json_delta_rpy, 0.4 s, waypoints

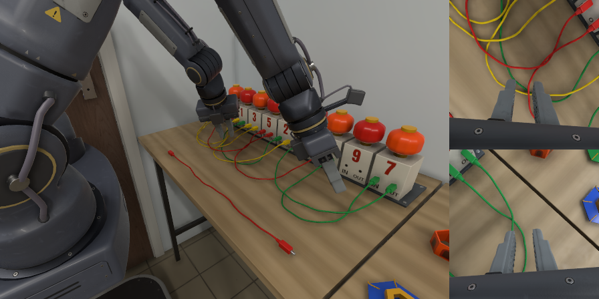R 528 -321 100, 26 -42 -87, -68 -72 14, 21. L 509 29 97, 36 17 -92, 71 -69 15, 21. Base. Camera 143 -515 379, 49 74 -46, 82 -57 -5

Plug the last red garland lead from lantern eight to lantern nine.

{"right": {"position": {"x": -90.7, "y": 24.5, "z": -19.3}, "rotation": {"roll": 4.2, "pitch": -2.2, "yaw": -25.3}}, "left": {"position": {"x": -88.9, "y": 86.7, "z": -19.2}, "rotation": {"roll": 4.3, "pitch": 3.0, "yaw": 26.7}}, "base": {"forward": -0.1, "left": 0.1, "turn_left": 0.0}}
